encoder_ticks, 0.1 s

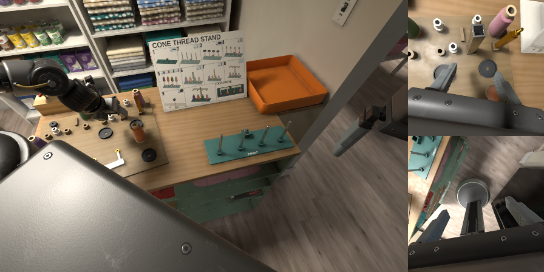R joints 132 24 -91 130 -75 39 -159, 362 -136 1269, 0 0 -100, 0 -100 0, 110. L joints 90 95 -113 119 -47 -31 -44, 384 589 974, 44 20 -88, 52 -85 6, 72. Torso joints 841. Base. Head 29 54. Camera 114 36 1527, 51 29 -81, 49 -87 0
3546,2321,1008,3526,1191,2489,235,110,3067,3129,762,3405,1515,1695,1546,72,841,0,0,2048,2381,2665

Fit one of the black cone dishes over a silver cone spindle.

3546,2321,1008,3525,1190,2490,233,110,3047,3162,720,3390,1554,1645,1567,72,840,0,0,2048,2381,2665
